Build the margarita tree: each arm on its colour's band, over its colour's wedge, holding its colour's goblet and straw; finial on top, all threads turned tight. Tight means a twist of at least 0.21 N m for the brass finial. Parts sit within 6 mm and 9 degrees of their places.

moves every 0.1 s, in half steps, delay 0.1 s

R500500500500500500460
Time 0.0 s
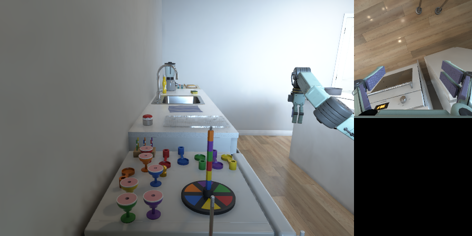C514 R657575537500600500466500406120e645545453

R501498498500498500460
R499496496500496500460
R500486485499488496460
R499472473498476491460
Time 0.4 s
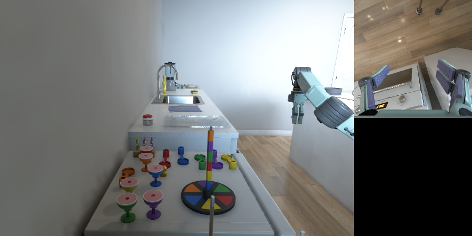C514 R657574535501600500470500405098e645545452

R497456456497464487460
R498442444496452482460
R496436437499444481466e506496454
R497432435501442482500e506500448
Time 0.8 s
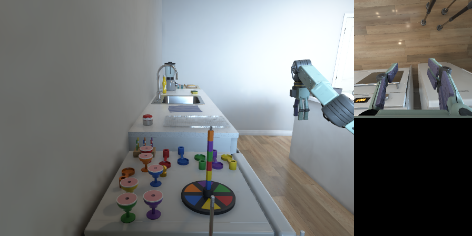C514 R657562524513599501503501400062e648542443

R492432436501440480500e516490438
R489434439503442480500e528480435
R481434445508440479500e520494441
R471436455509442482500e510506455
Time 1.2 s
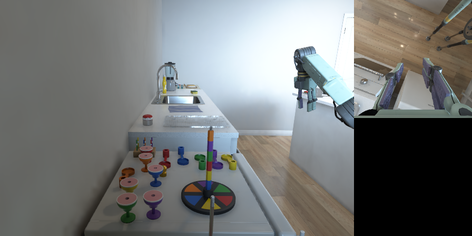C514 R655547511524596513546501411046e652540429

R461436461511440482500e515500459
R459440466512442485500e526488457
R455438467514440487500e518496463
R454440469516442488500e513502468
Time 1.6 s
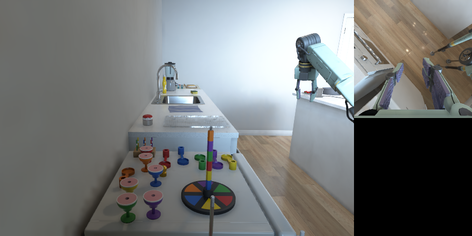C514 R646534503525591534580500440046e656539421

R452440469517442490500e522494464
R451438468519440493500e533486461
R452438469520440495500e531488463
R451438466519440497500e525494469
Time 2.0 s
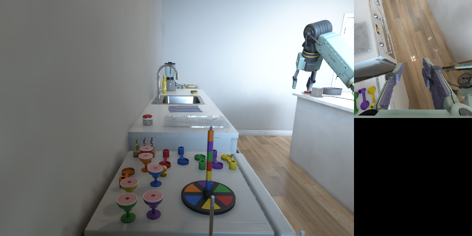C514 R635520496511583554598500481046e661537413

R451440466519442499500e519498476
R451438466520442501500e516498479
R450442464519440505500e518498478
R447450459519440507500e521498475
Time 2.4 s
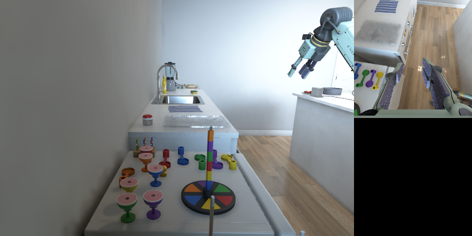C514 R626509490488576564598500519046e664537410

R440464445518442509500e527506462
R434484429518444509500e519522451
R428502413516444510500e515536444
R426514406513446512500e517540443
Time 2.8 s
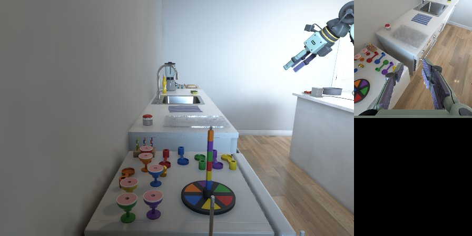C514 R610503474452564560578500563046e669540399

R427518402513448514500e512546447
R427520402510448515500e513544452
R434518414509454513500
R450514433506464510500
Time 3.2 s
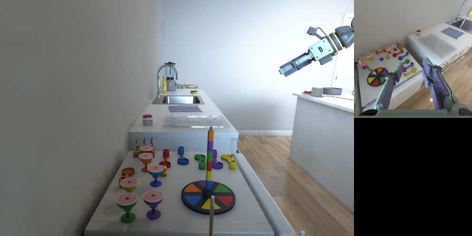C514 R595507453427553542549499587046e673549389

R467508454502476507500
R482504474501488504500
R494502490499494502500
R499502498
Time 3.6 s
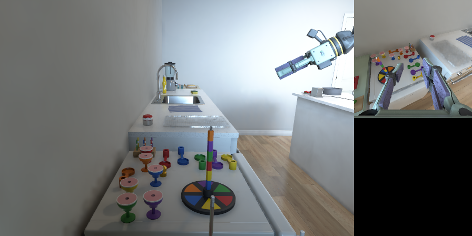C514 R590508446420550534539500592046e675550386

hold
hold
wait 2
R499490502e498492499
R500476500e498478499
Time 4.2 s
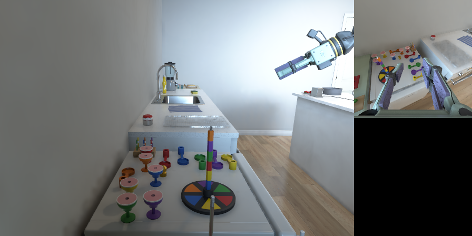C514 R590508447420550533539500592046e675549386

R502460501e500464500
R500448500e501452502
R500444500e501446504
R500450500e501452502
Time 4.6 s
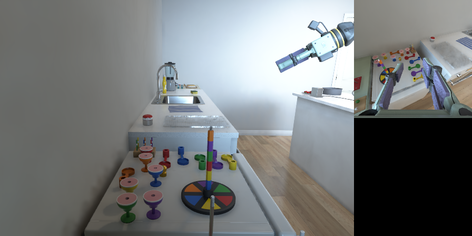C514 R590500447420550533539500592046e675542387

R500458500e500460500
R500462500e501462498
R500458500e501460498
R500458500e501458498
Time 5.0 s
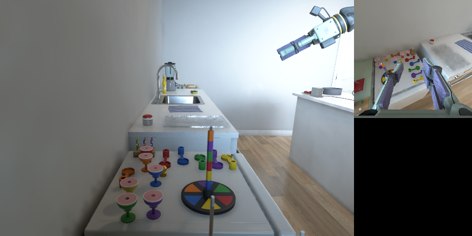C514 R590489447420550533539500592046e675530387

R500466500e502464494
R500482500e502480492
hold
hold
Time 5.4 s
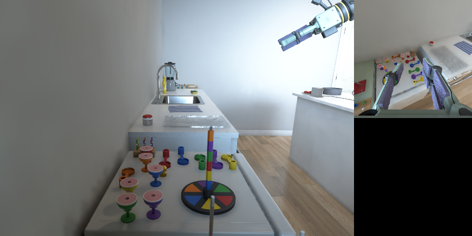C514 R590483447420550533539500592046e675525386

hold
hold
hold
Re493506502
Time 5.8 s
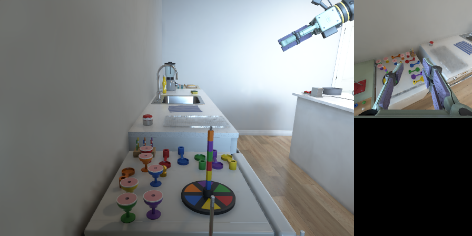C514 R590483447420550533539500592046e675525386

Re480514507
hold
hold
hold
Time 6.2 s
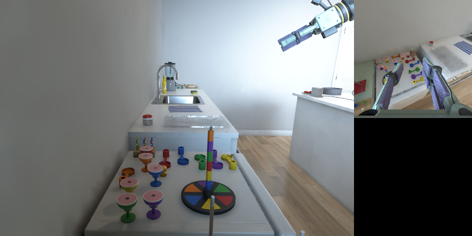C514 R590483447420550533539500592046e672527387

hold
B502497502
B507492506
B512487510
B517482513
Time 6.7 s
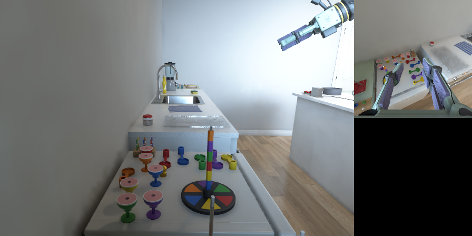C514 R589483447420550532537500593046e672527389

B522477517
B526472521
B530468524
B533465526
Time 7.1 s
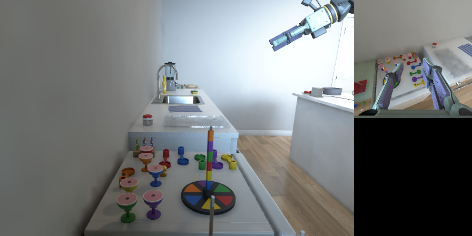C514 R583483450418550528533500595046e669527395

B535463528
B537461530
B538459531
B539459531
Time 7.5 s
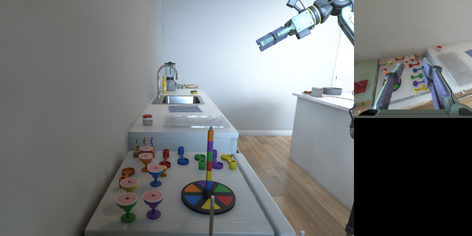C514 R571483455416550520523500597046e662527409

B539459531
B539459531
B538460530
B536462529
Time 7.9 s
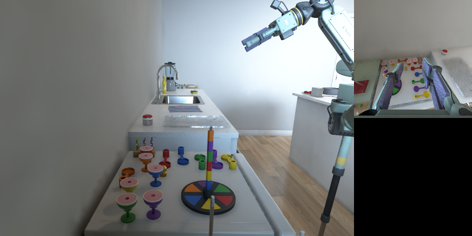C514 R561483457415550513515500599046e656527418

B533465526
B529469523
B525473520
B521477518
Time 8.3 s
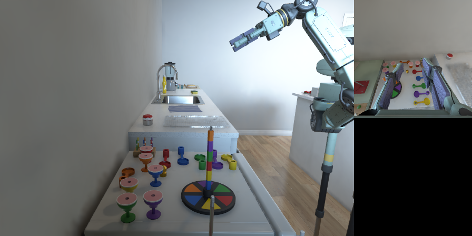C514 R551483460414550506507500600046e648527430

B516482514
B512487510
B507493505
hold
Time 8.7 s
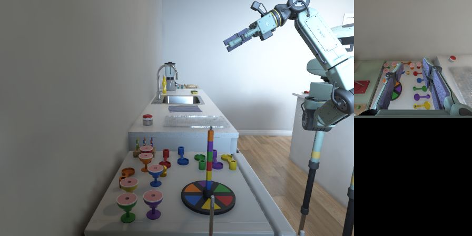C514 R547483460414550503504500600046e645527433

hold
hold
hold
hold
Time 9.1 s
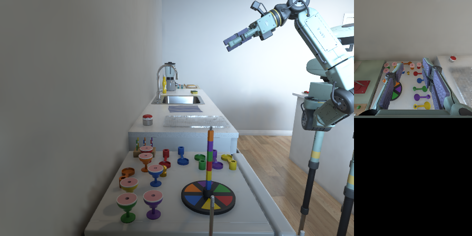C514 R547483460414550503504500600046e645527433

hold
R499504502
R497510505500496500500
R486528512500490497500
R478548521501484496500
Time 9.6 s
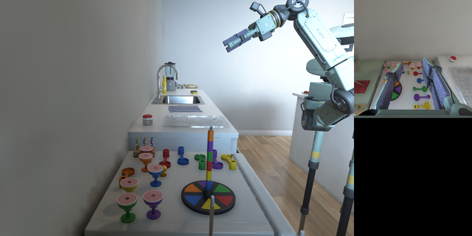C514 R546485460414550501501500600046e645527433

R468572531501476496500
R462590539500470493500
R457598543500468493500e466504510
R457598543502468494500e441516514
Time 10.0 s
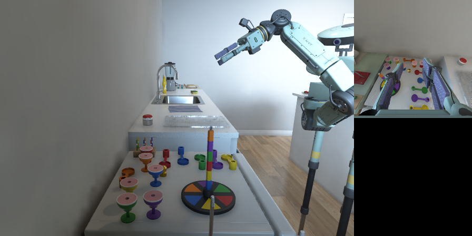C514 R540498466416554488486500599046e644527433

R457602543503468492500e438510522
R459600544503468492500e445494529
R460596543503468492500e443490535
R459598544503466492500e436492541
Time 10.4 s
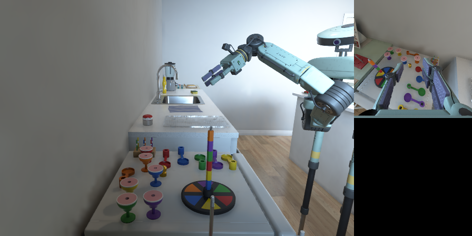C514 R530522477426558467460500592046e629528439

R457600546505466493500e428498549
R459598544505468493500e424508551
R459600544505468493500
R459600544505468493500
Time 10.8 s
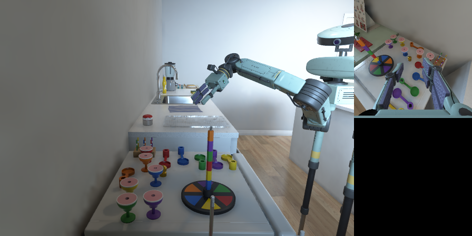C514 R521544486439563452438500579046e612529451

R457602546506466495500
R459598544506468495500e428528574
R459596544505468496500e434534575
R461596544507470497500
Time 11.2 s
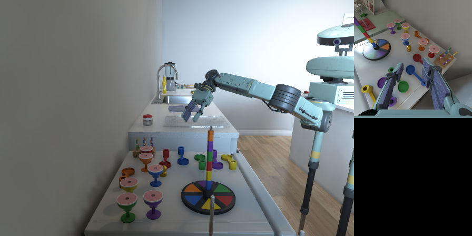C514 R511565496455567441421501561046e596536466

R464594540507472497500
R470584532505478496500e459540561
R482564522504486498500e475522541
R489544512502492501500e489510522
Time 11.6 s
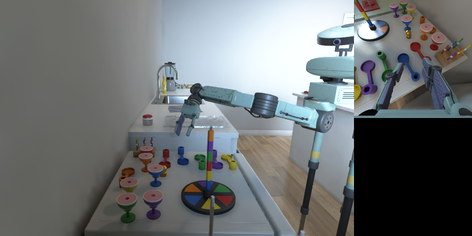C514 R505583503468570436411501546046e588543478

R495522504e497496510
R499510502e502488504
hold
hold
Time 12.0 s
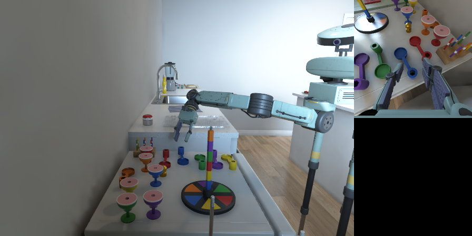C514 R503589504470570435409500542046e587543481

R501500498501500498500
hold
hold
hold
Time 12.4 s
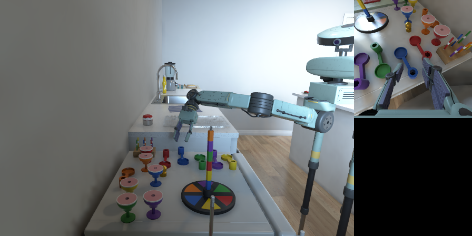C514 R504589504470571436409500542046e587543481

R500508500
R500516500
R501532498
R503546500
R503550500502500501500
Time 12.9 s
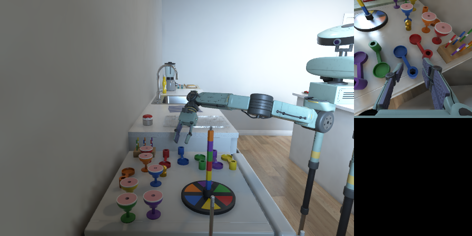C514 R504594504471571436409501542046e586546480

R500542500
R500528500
R500514500
hold
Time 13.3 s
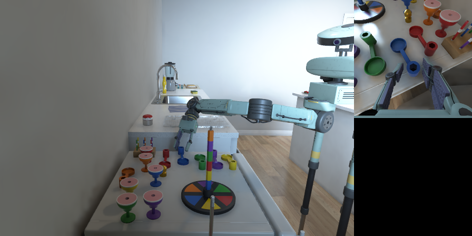C514 R504602504470571436409500542046e586549479

hold
R500500500500500500473
hold
hold
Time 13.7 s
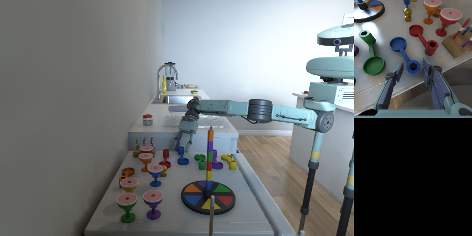C514 R504602504470571436409500542042e586549479

hold
hold
hold
hold
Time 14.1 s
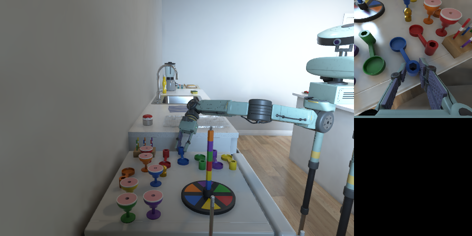C514 R504602504470571436409500542029e586549479

hold
hold
hold
R500496500
R500488500
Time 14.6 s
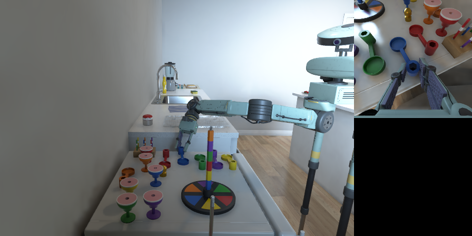C514 R504602504470571436409500542028e586549479

R500468500
R500446500
R502424494500502500500
R504412483500506500500
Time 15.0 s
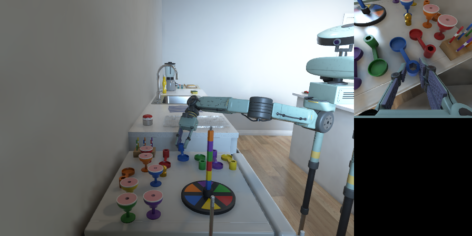C514 R504594504470571436409500542028e587544479

R509414460499514502500
R515422434497524500500
R520434411498532499500
R525440397501536498500e588472388
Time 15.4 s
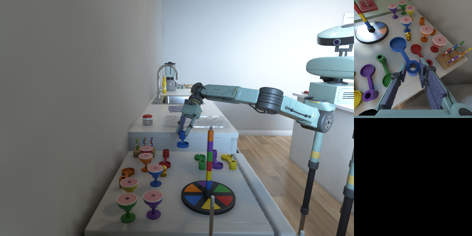C514 R506576493461570441416500555028e598534465

R526444391501538498500e590506385
R528442385500538500500e598516391
R525444385500538500500
R526442388500540500500
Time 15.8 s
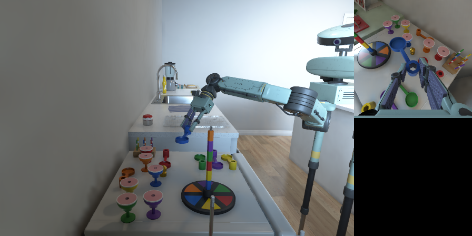C514 R512564470446571454435500576028e619535442

R528442389500540500500
R526444388499540502500
R526444388497540500500
R528444389498538499500
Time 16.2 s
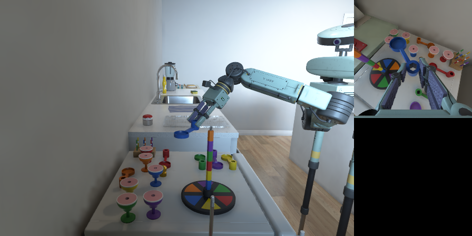C514 R518551446435571472460500592028e639539430

R526444391500538500500
R528446389500538500500
R523458406499534502500
R519470422497530500500
